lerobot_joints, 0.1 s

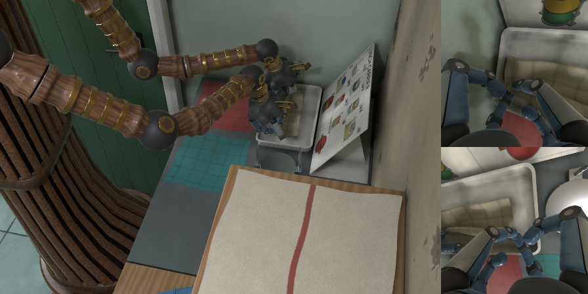R joints -2 49 -77 61 37 -66 -144, 715 190 857, 26 13 -96, -83 -47 -29, 0, tips 0 -5 175, 34 0 132, -3 11 178, -34 0 132. L joints -13 20 27 79 -24 -76 123, 755 399 858, 27 33 -90, 72 -69 -3, 0, tips 0 6 176, 34 0 132, -1 -10 177, -34 0 132. Torso joints 541. Base. Camera 760 -1027 2155, -13 65 -75, 99 13 -6
{"right_j1.pos": -2.2, "right_j2.pos": 48.6, "right_j3.pos": -77.0, "right_j4.pos": 60.8, "right_j5.pos": 36.9, "right_j6.pos": -66.3, "right_j7.pos": -144.0, "right_grip.pos": 0, "right_thumb_x.pos": 0.0, "right_thumb_y.pos": -4.6, "right_thumb_z.pos": 175.3, "right_index_x.pos": 33.9, "right_index_y.pos": 0.2, "right_index_z.pos": 131.9, "right_middle_x.pos": -2.7, "right_middle_y.pos": 10.6, "right_middle_z.pos": 177.5, "right_ring_x.pos": -34.2, "right_ring_y.pos": -0.1, "right_ring_z.pos": 132.5, "left_j1.pos": -13.5, "left_j2.pos": 20.1, "left_j3.pos": 27.4, "left_j4.pos": 78.5, "left_j5.pos": -24.4, "left_j6.pos": -75.9, "left_j7.pos": 123.5, "left_grip.pos": 0, "left_thumb_x.pos": 0.0, "left_thumb_y.pos": 6.0, "left_thumb_z.pos": 176.4, "left_index_x.pos": 34.3, "left_index_y.pos": -0.1, "left_index_z.pos": 131.8, "left_middle_x.pos": -1.2, "left_middle_y.pos": -9.8, "left_middle_z.pos": 176.9, "left_ring_x.pos": -34.2, "left_ring_y.pos": 0.0, "left_ring_z.pos": 131.8, "t1.pos": 541.2, "forward.pos": 0.0, "left.pos": 0.0, "turn_left.pos": 0.0}

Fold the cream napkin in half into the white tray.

{"right_j1.pos": -2.3, "right_j2.pos": 48.5, "right_j3.pos": -76.9, "right_j4.pos": 60.4, "right_j5.pos": 37.2, "right_j6.pos": -66.3, "right_j7.pos": -144.2, "right_grip.pos": 0, "right_thumb_x.pos": 0.0, "right_thumb_y.pos": 1.5, "right_thumb_z.pos": 172.0, "right_index_x.pos": 34.0, "right_index_y.pos": 0.2, "right_index_z.pos": 131.8, "right_middle_x.pos": -0.2, "right_middle_y.pos": -1.5, "right_middle_z.pos": 170.2, "right_ring_x.pos": -34.3, "right_ring_y.pos": -0.2, "right_ring_z.pos": 132.4, "left_j1.pos": -13.4, "left_j2.pos": 20.0, "left_j3.pos": 27.3, "left_j4.pos": 78.1, "left_j5.pos": -24.7, "left_j6.pos": -75.7, "left_j7.pos": 123.6, "left_grip.pos": 0, "left_thumb_x.pos": 0.0, "left_thumb_y.pos": -0.9, "left_thumb_z.pos": 172.0, "left_index_x.pos": 34.4, "left_index_y.pos": -0.1, "left_index_z.pos": 131.8, "left_middle_x.pos": 0.1, "left_middle_y.pos": 0.1, "left_middle_z.pos": 170.8, "left_ring_x.pos": -34.6, "left_ring_y.pos": 0.0, "left_ring_z.pos": 132.5, "t1.pos": 541.2, "forward.pos": -0.1, "left.pos": -0.1, "turn_left.pos": 0.0}
